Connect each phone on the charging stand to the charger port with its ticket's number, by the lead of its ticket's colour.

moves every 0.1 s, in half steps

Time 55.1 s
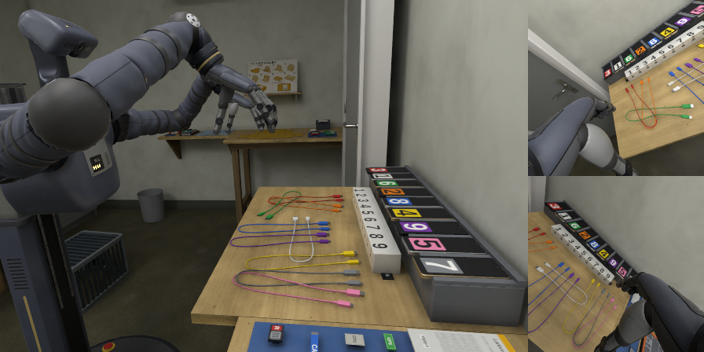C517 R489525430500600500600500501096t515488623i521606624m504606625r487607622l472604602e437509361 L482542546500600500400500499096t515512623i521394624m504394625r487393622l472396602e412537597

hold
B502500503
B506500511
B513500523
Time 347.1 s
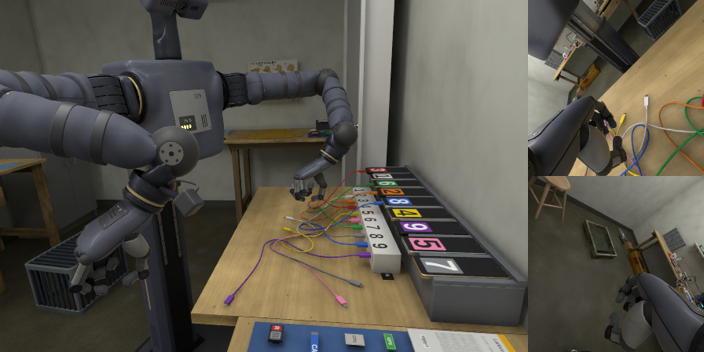C517 R443573355490598516417500445009t518530606i518564607m506543574r490540566l478539560e394501359 L529590479498598482600500490006t518468607i518438608m507456574r490460566l479461559e555506551

L454520452497440501500
L458518456497444501500
L467518466498450499500
L477520477498458499500e502510497
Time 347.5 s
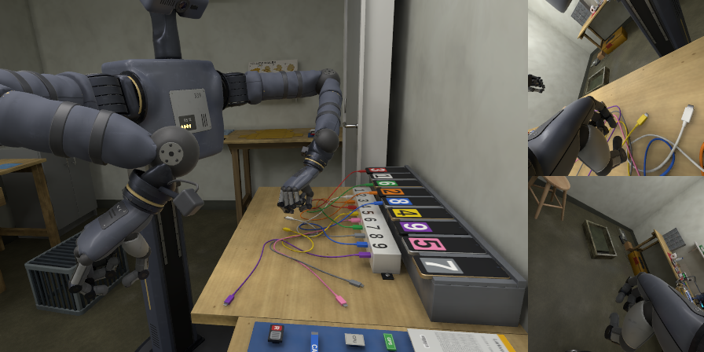C517 R443573355490598516417500445009t518530606i518564607m506543574r490540566l478539560e394501359 L519595469507598484592500538006t518468607i518438608m507456574r490460566l479461559e556506548

Re500502500 L489520487497468498500e498522511
L496516495497476501500e496522514
L497508501497486501500e497512510
L499504502
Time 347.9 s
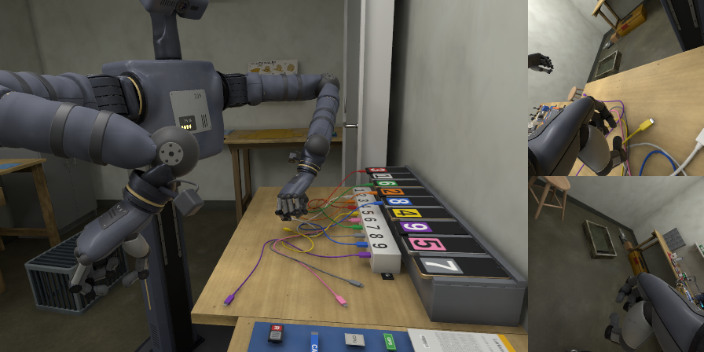C517 R443573355490598516417500445009t518530606i518564607m506543574r490540566l478539560e394502359 L518598467510598484584500554006t518468607i518438608m507456574r490460566l479461559e555510550

hold
hold
L496510507500502500500
L489522514
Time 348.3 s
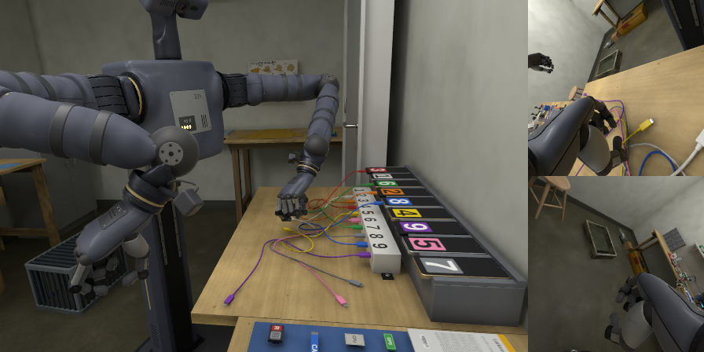C517 R443573355490598516417500445009t518530606i518564607m506543574r490540566l478539560e394502359 L518598467510598483584500555006t518468607i518438608m507456574r490460566l479461559e555511551

L485542517502502501500e498530503
L485554517502504501500e496542502
L491544511e497532501
L498524503
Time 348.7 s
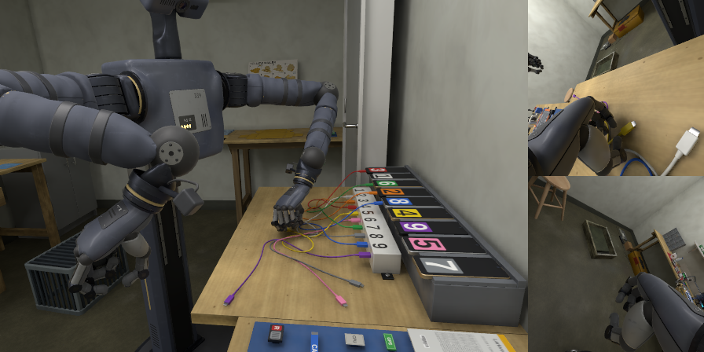C517 R443573355490598516417500445009t518530606i518564607m506543574r490540566l478539560e394501359 L515608471509598484585500553006t518468607i518438608m507456574r490460566l479461559e554517551

hold
hold
Lt500496500i501504500
L500500500i501505500
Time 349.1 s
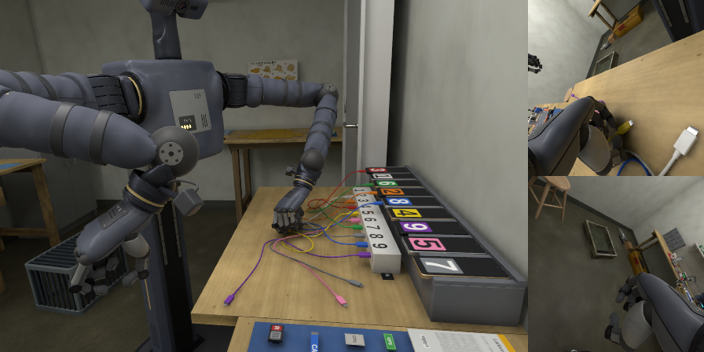C517 R443573355490598516417500445009t518530606i518564607m506543574r490540566l478539560e394502359 L515610471509598484585500553003t518467607i518440608m507456574r490460566l479461559e554518551

Lt500496500i501505500
Li500505500
Lt500498500i500505500
Li500505500
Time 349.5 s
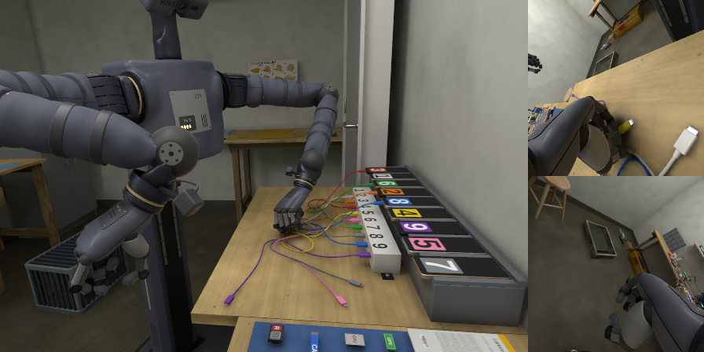C517 R443573355490598516417500445009t518530606i518564607m506543574r490540566l478539560e394502359 L515610470509598484585500553000t518463607i519446608m507456574r490460566l479461559e554518551

Lt500498500
Lt500501499i500501499
Lt500496497i501505497m500500499r500500499
Lm500500498r500500498l500500499
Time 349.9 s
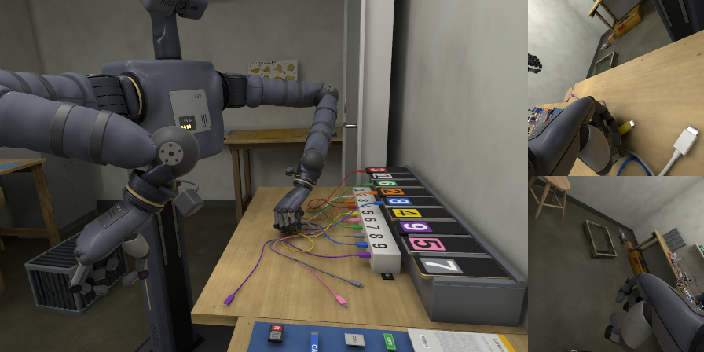C517 R443573355490598516417500445009t518530606i518564607m506543574r490540566l478539560e394502359 L515610470509598484585500553000t517463606i519448608m507456573r490460566l479461559e554518551

Lm500500497r500500497l500500498
Li501504498
Lt501495498i501505497m500500498r500499498l500499498
Lm500500498r500499498l500499498
Lt501494497i501506496m500500498r500499498
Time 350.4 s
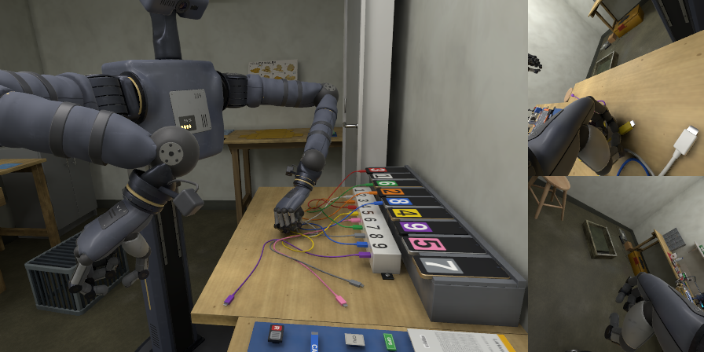C517 R443573355490598516417500445009t518530606i518564607m506543574r490540566l478539560e394502359 L515610470509598484585500553000t517463606i519448608m507456570r490459563l478460556e554518551

Lt501493497i501507496r500500498
Lm500500499l501500499
Lt501492496i502508495m500500499
Lt501491495i502509494r500499499l500500499
Lt501490495m500500499
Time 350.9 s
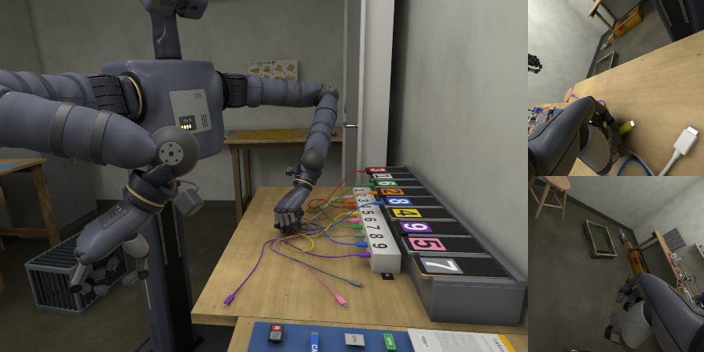C517 R443573355490598516417500445009t518530606i518564607m506543574r490540566l478539560e394502359 L515610470509598484585500553000t517463606i519449608m507456568r490459561l479460555e554518551

Li502510494
L500498500t501489494i502510493
L500482500t501488494i502511493m500500499r499500499
L500464500499502497500t501488493i502512492
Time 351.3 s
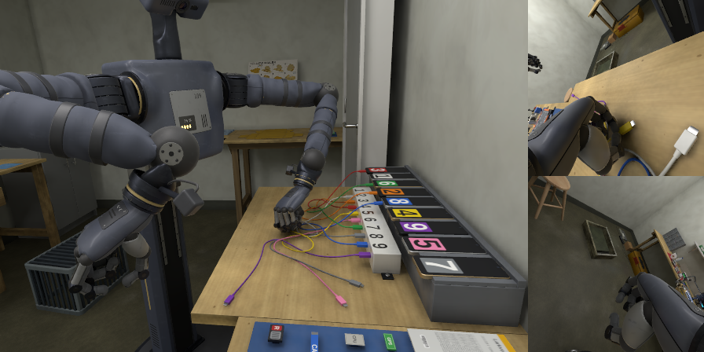C517 R443573355490598516417500445009t518530606i518564607m506543574r490540566l478539560e394502359 L515608470509598484585500553000t518462606i519448608m507456567r490458560l478460554e554517551

L504446498499508497500t502487492r500500499l500499499
L508440495500516500500t502486492i503513491
L515456490500530500500i503514490
L521476485500544500500t502485491
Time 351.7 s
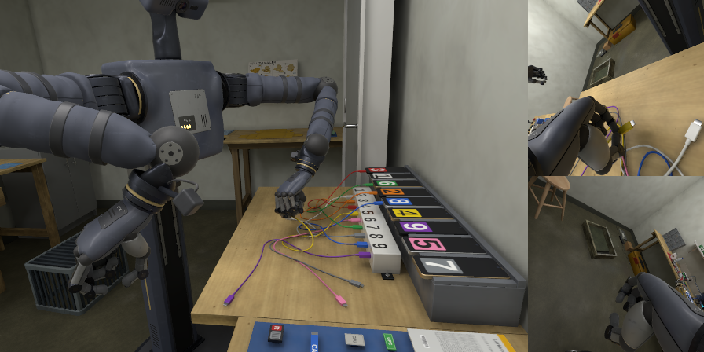C517 R443573355490598516417500445009t518530606i518564607m506543574r490540566l478539560e394502359 L516598470509598483589500545000t517462606i519448608m507456567r490458559l478459553e554513553

L523486481500552500500i503515489
L524488479500556500500t502484490
L526488480500556500500i503516488
L526486480500556500500t502483489i503516487
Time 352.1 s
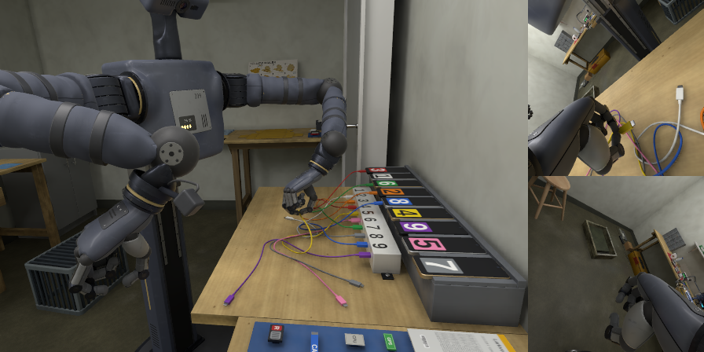C517 R443573355490598516417500445009t518530606i518564607m506543574r490540566l478539560e394502359 L521594466502598480600500507000t518462606i519448608m507456567r490458559l478459553e556514542

L527486481501556498500i503517487
L527488481501556498500t503482488
L527488481500556500500t503481488i504518486m500500499
L527488481500556500500e499492432
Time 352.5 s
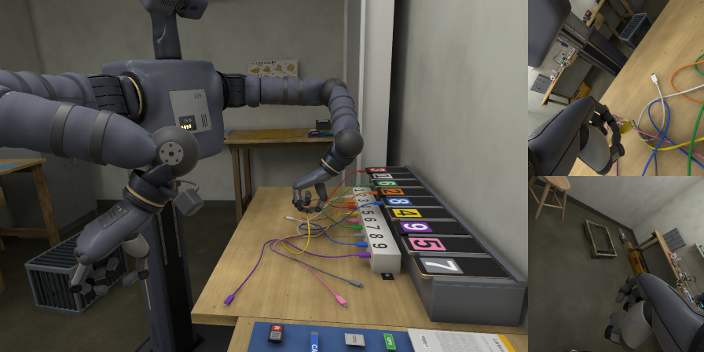C517 R443573355490598516417500445009t518530606i518564607m506543574r490540566l478539560e394502359 L527591461492598482592500460000t518462606i519449609m507456566r490458559l478459553e557515529

L529490482501556498500t503480487i504519485e496490432
L533492485501556498500e493492433
L536494487501556498500t503479486i505520484r500500499l501500499
L539496489501556498500
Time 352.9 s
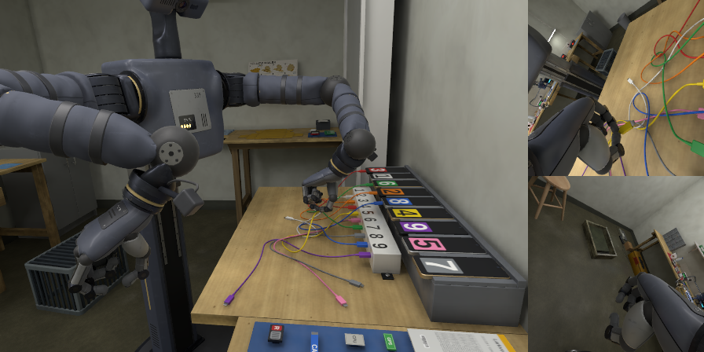C517 R443573355490598516417500445009t518530606i518564607m506543574r490540566l478539560e394501359 L533589458486598486571500429000t518462607i519448609m507456566r490458559l478459553e556513515

L540498491501556498500t503478484i505521482m500499499
L540498491500556500500
L541498490500556500500t504477483i506522481r500499499
L541498490499556497500
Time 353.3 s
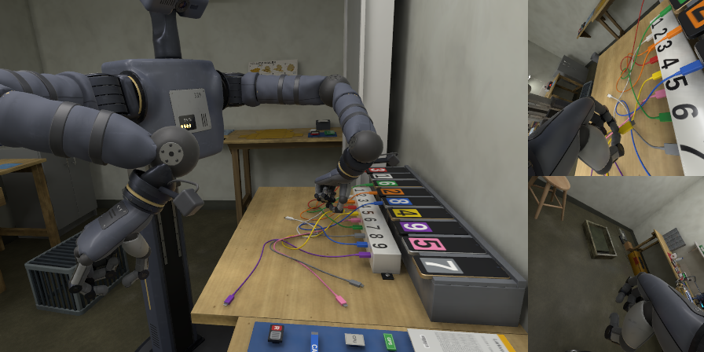C517 R443573355490598516417500445009t518530606i518564607m506543574r490540566l478539560e394501359 L542589456481598493535500406000t517462607i519448609m507455565r490458558l479459552e553512505

L541498490499556497500
L542500492500552500500t504475482i506523480m500500499
L549504492500542500500
L555506491500532500500t504474480i506524478l500499499
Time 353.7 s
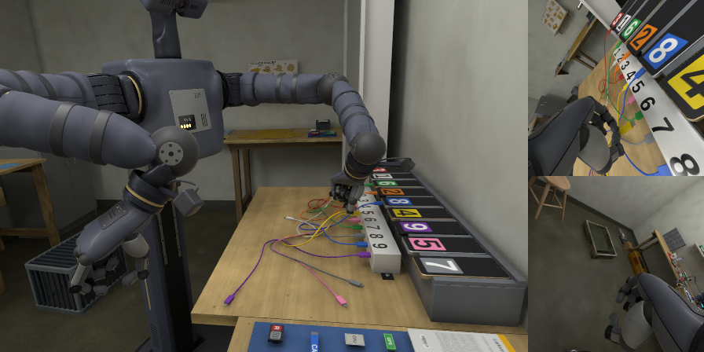C517 R443573355490598516417500445009t518530606i518564607m506543574r490540566l478539560e394501359 L551589454480598500495500400000t517461607i519448609m507455564r490457557l479459552e552511499

L552508491501518498500
L542508492t505473479i507525476r499500499
L524506496
L507502500498500499500
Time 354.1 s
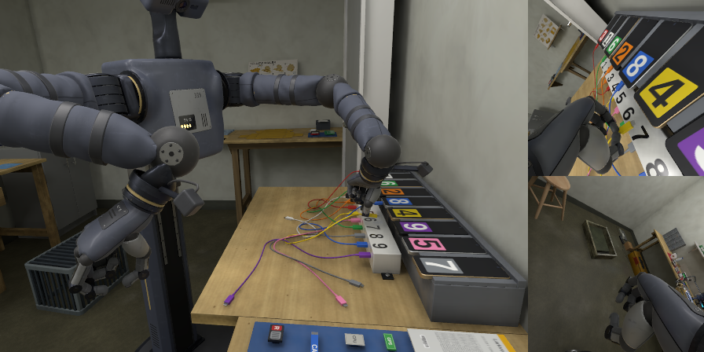C517 R443573355490598516417500445009t518530606i518564607m506543574r490540566l478539560e394501359 L562590452481598503484500401000t517461607i519448609m507455564r490457557l478458551e550512496

hold
hold
L509498501500496500500
L518496501502492501500
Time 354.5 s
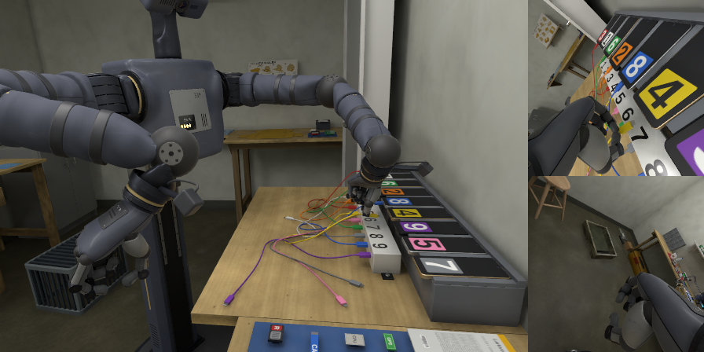C517 R443573355490598516417500445009t518530606i518564607m506543574r490540566l478539560e394501359 L562590452481598502485500401000t517461607i519448609m507455564r490458557l478458551e550512496

L521496501502492501500
L522498499
L518500497500498500500
L513500498
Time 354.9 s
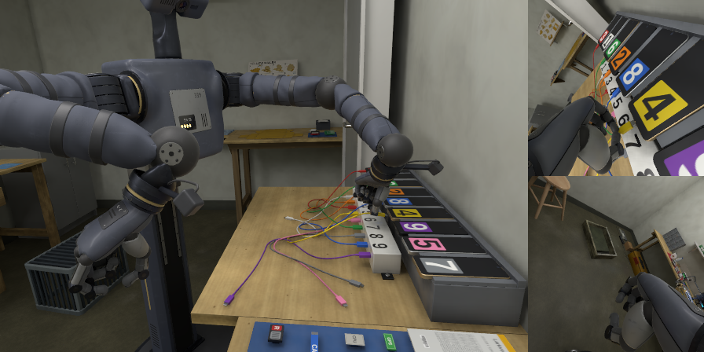C517 R443573355490598516417500445009t518530606i518564607m506543574r490540566l478539560e394501359 L567590452480598502489500401000t517461607i519448609m507455564r490458557l478458551e549513495

L510500499
L510498499
hold
L510500499
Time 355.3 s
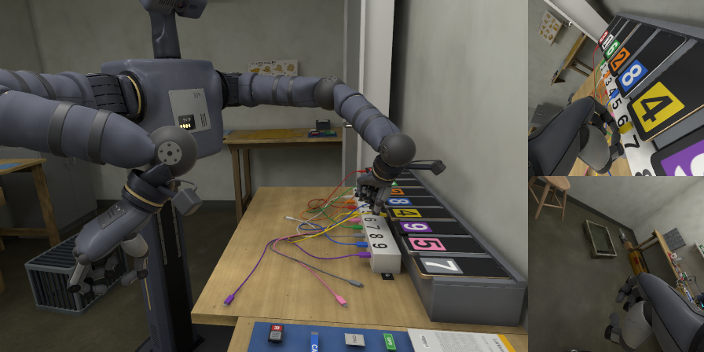C517 R443573355490598516417500445009t518530606i518564607m506543574r490540566l478539560e394501359 L568590452480598503489500401000t517461607i519448609m507455564r490458557l478458551e549513494

hold
hold
hold
hold
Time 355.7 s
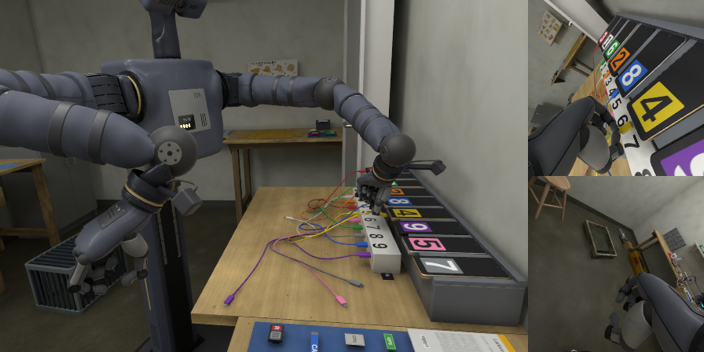C517 R443573355490598516417500445009t518530606i518564607m506543574r490540566l478539560e394501359 L568590452480598503489500401000t517461607i519448609m507455564r490458557l478458551e549513494

L514502499
L517502499
L522500499
L524502498
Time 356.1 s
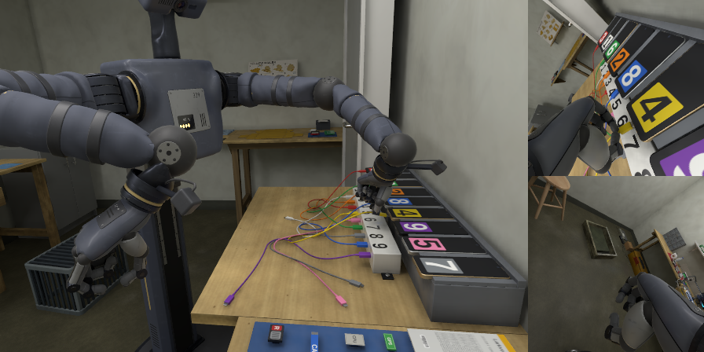C517 R443573355490598516417500445009t518530606i518564607m506543574r490540566l478539560e394501359 L568590452480598503489500401000t516460607i519447610m507455564r490458557l478458551e549514493

Lt506474478i507527474m500500499r500499499
hold
hold
L523504497
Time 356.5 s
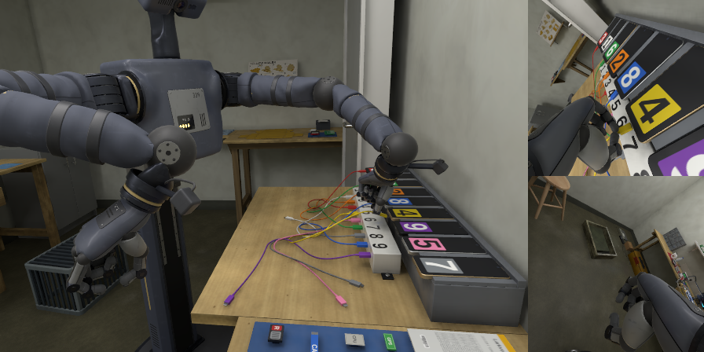C517 R443573355490598516417501445009t518530606i518564607m506543574r490540566l478539560e394501359 L569589452480598503489500401000t515460607i519447610m507455563r490457556l478458551e548514493

L515504498
hold
hold
hold
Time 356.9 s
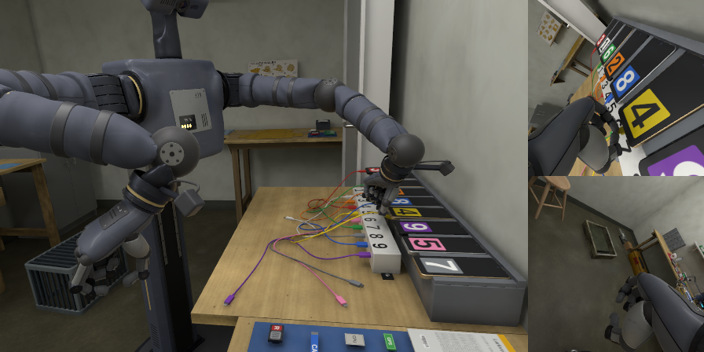C517 R444573355490598516417500445009t518530606i518564607m506543574r490540566l478539560e394501358 L572590451480598502489500401000t515460607i519447610m507455563r490457556l478458551e548514492

hold
hold
hold
hold
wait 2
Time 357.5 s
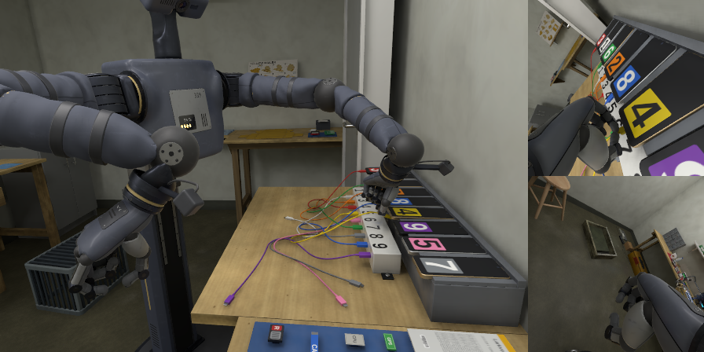C517 R443573355490598516417500445009t518530606i518564607m506543574r490540566l478539560e394501359 L572590451480598502489500401000t515460607i519447610m507455563r490457556l478458551e548514492

hold
hold
hold
hold
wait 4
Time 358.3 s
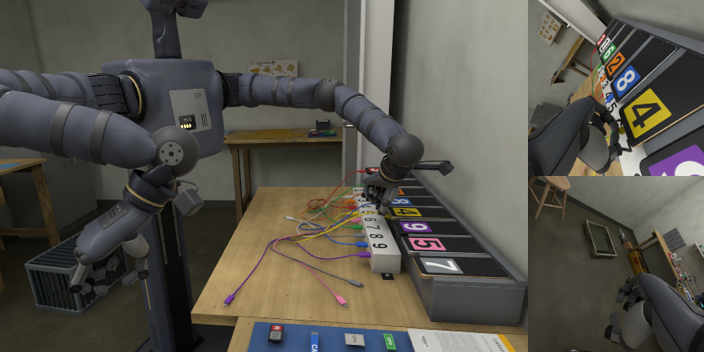C517 R443573355490598516417500445009t518530606i518564607m506543574r490540566l478539560e394501359 L572590451480598502489500401000t515460607i519447610m507455563r490457556l478458551e548514492

hold
hold
L482498503
L466498506
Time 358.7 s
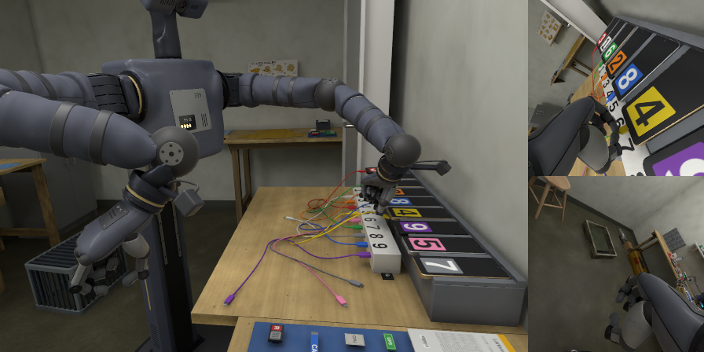C517 R443573355490598516417500445009t518530606i518564607m506543574r490540566l478539560e394501359 L570590452480598502489500401000t515460607i519447610m507455563r490457556l478458551e548514493

L459498506
L461498507
L476500504
hold
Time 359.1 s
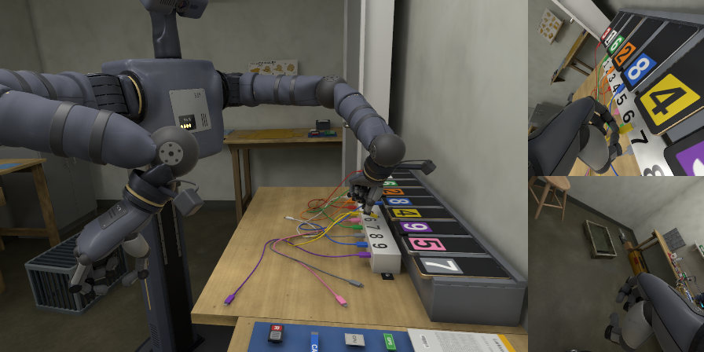C517 R443573355490598516417500445009t518530606i518564607m506543574r490540566l478539560e394501359 L563590453481598502489500401000t515460607i519447610m507455563r490457556l478458551e550512497

hold
hold
L505514499500506500500
L508528498500510500500
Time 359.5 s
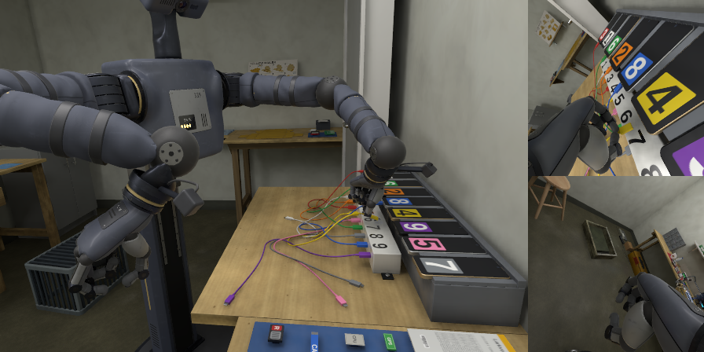C517 R443573355490598516417500445009t518530606i518564607m506543574r490540566l478539560e394501359 L564592453480598503487500401000t515460607i519447610m507455563r490457556l478458551e550513496

L505530499
L503522499498502499500
L500514500
L500510500
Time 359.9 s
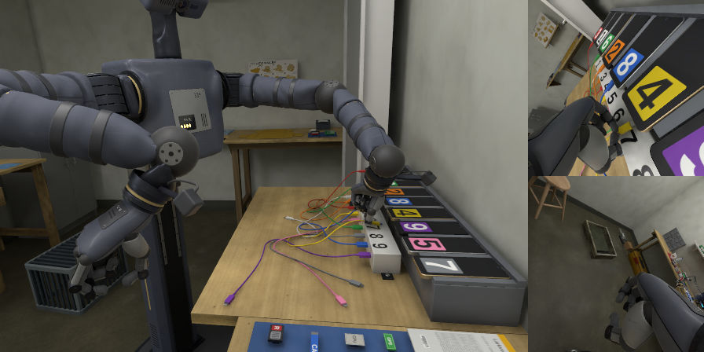C517 R443573355490598516417500445009t518530606i518564607m506543574r490540566l478539560e394501359 L564596452481598503485500401000t515460607i519447609m507455563r490457556l478458551e549516495

hold
L500504500
hold
hold
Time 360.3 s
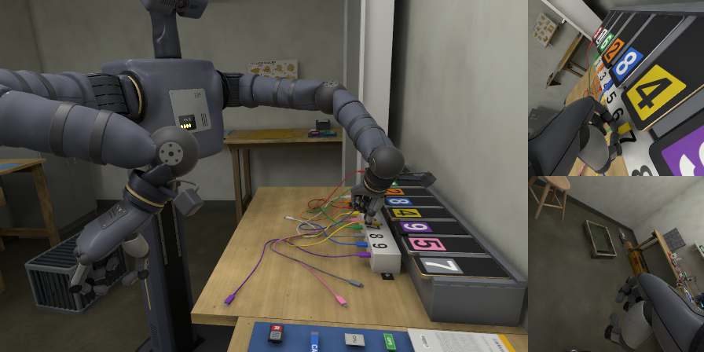C517 R443573355490598516417500445009t518530606i518564607m506543574r490540566l478539560e394501359 L564597452481598503485500401000t515460607i519447609m507455563r490457556l478458551e549516495

L500488500502498501500
L499476502502496501500
L500470500500494500500
L500470500500494500500
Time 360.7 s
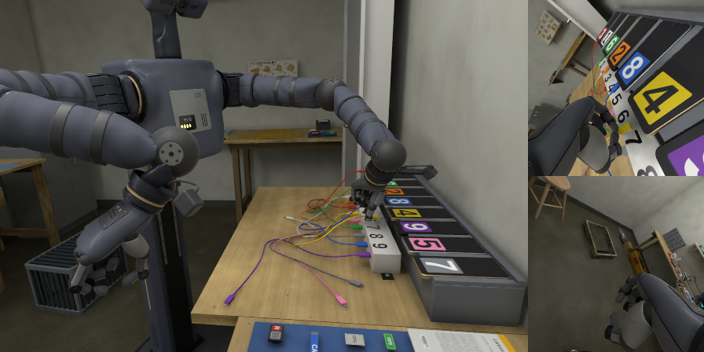C517 R443573355490598516417500445009t518530606i518564607m506543574r490540566l478539560e394501359 L564592452481598502488500401000t515460607i519447609m507455563r490457556l478458551e550514496

L500482500
L500494500
hold
hold
L504498500501496498500
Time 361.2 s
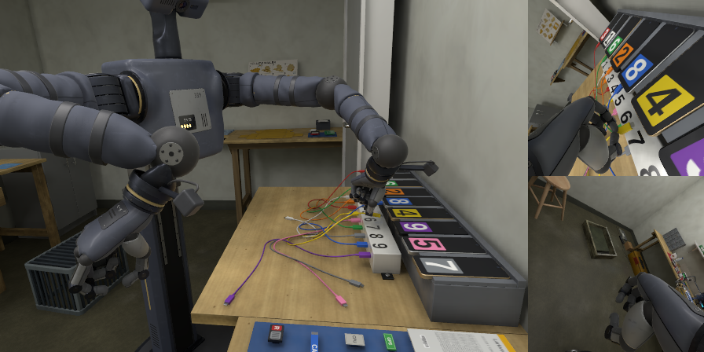C517 R443573355490598516417500445009t518530606i518564607m506543574r490540566l478539560e394501359 L564590452481598502489500401000t515460607i519447609m507455563r490457556l478458551e550513496

L507498500499494497500
L507500500499494497500
L510500499499492497500
L510498499499492497500
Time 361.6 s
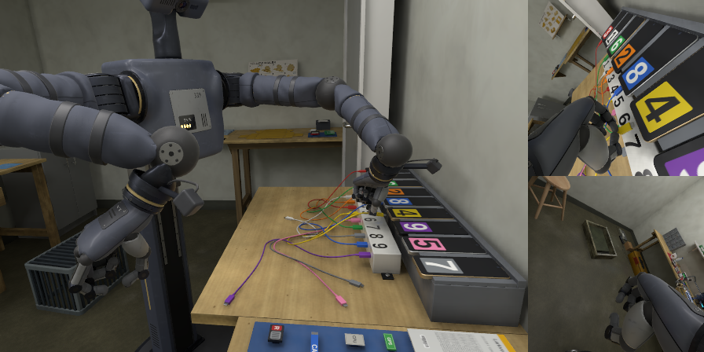C517 R443573355490598516417500445009t518530606i518564607m506543574r490540566l478539560e394501359 L566590452483598501494500400000t515460607i519447609m507455563r490457556l478458551e550513495

L508498498499494497500
L508500498
L510500499
L510500499
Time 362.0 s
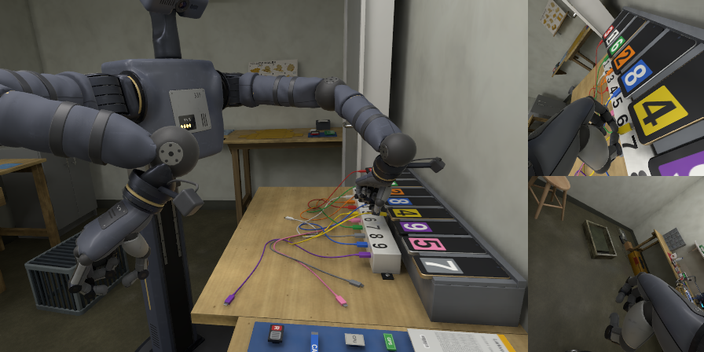C517 R443573355490598516417500445009t518530606i518564607m506543574r490540566l478539560e394501359 L568590452483599501497500400000t515460607i519447609m507455563r490457556l478458551e549514495

L512500500
hold
hold
hold
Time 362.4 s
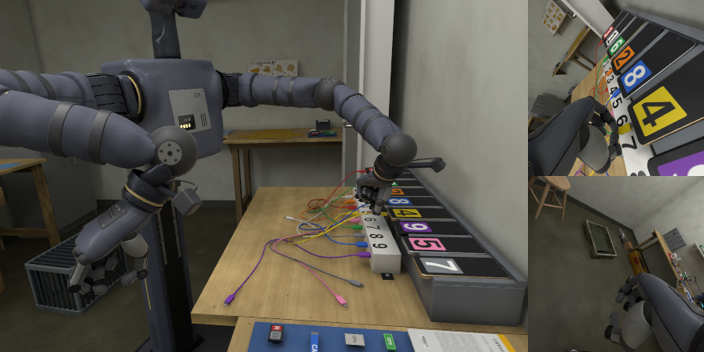C517 R443573355490598516417500445009t518530606i518564607m506543574r490540566l478539560e394501359 L568590452483599501497500400000t514459607i519447609m507455563r490457556l478458551e549514494

L513500498
L517500499
L520500498
L522502499
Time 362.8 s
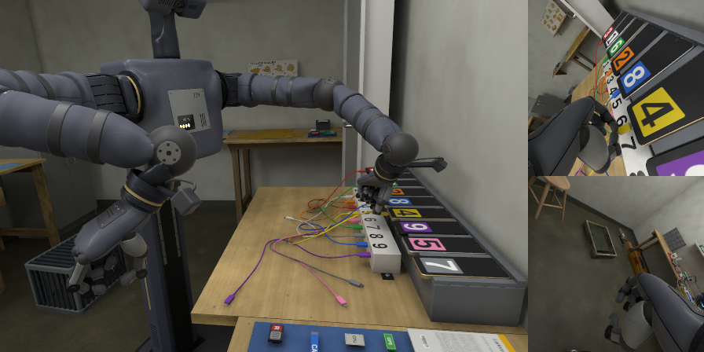C517 R443573355490598516417500445009t518530606i518564607m506543574r490540566l478539560e394501359 L569590451483599501497500400000t514459606i519447609m507455563r490457556l478458551e549514494

L522502499
hold
hold
hold
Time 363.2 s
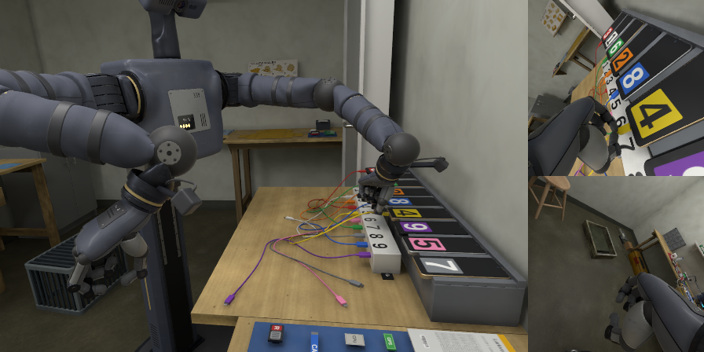C517 R443573355490598516417500445009t518530606i518564607m506543574r490540566l478539560e394501359 L569590451483599501497500400000t514459607i519447609m507455563r490457556l478458551e548514493

hold
L517502499
L520502498
L522502499
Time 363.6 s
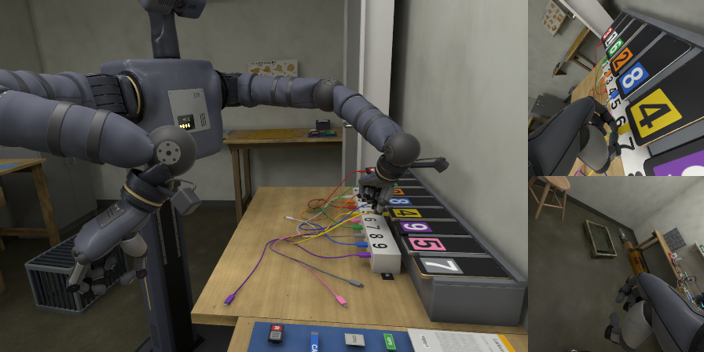C517 R443573355490598516417501445009t518530606i518564607m506543574r490540566l478539560e394501359 L570590451483599501497500400000t514459607i519447609m507455563r490457556l478458551e548514493

hold
hold
L524502498
L527502498
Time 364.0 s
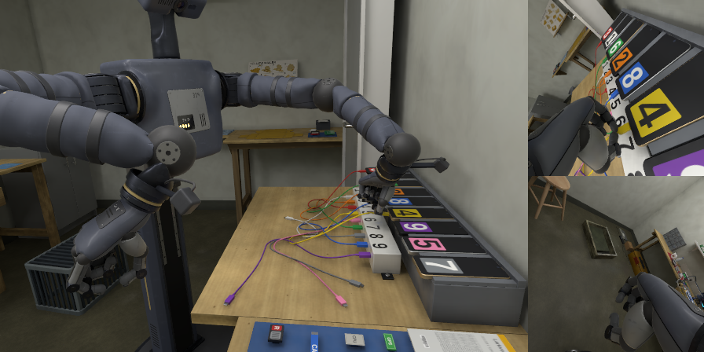C517 R443572355490598516417501445009t518530606i518564607m506543574r490540566l478539560e394501359 L570590451483599501497500400000t514459607i519447609m507455563r490457556l478458551e548515493

hold
L528502500
hold
hold
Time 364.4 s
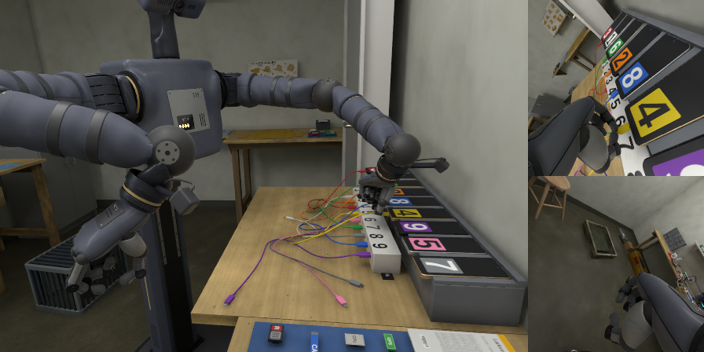C517 R442573355490598516417501445009t518530606i518564607m506543574r490540566l478539560e394501359 L570590451483599501497500400000t513459607i519447609m507455563r490457556l478458551e548515492

L515500502
L502500504
L498502503
L493500503e503492499
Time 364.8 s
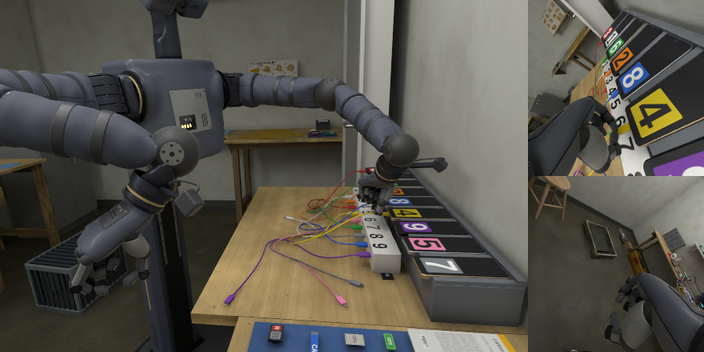C517 R444573355490598516417500445009t518530606i518564607m506543574r490540566l478539560e394501358 L569590451484599500497500400000t514459607i519447609m507455563r490457556l478458551e549514494

hold
hold
L497500501
hold
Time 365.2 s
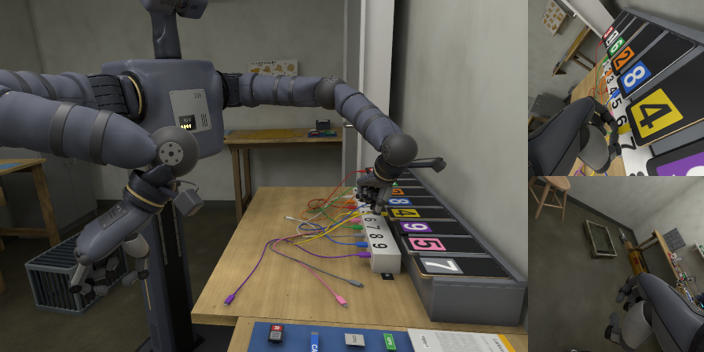C517 R443573355490598516417500445009t518530606i518564607m506543574r490540566l478539560e394501358 L569590452484599501497500400000t514459607i519447609m507455563r490457556l478458551e549513494

hold
hold
L505500499
L510502499
L515502498
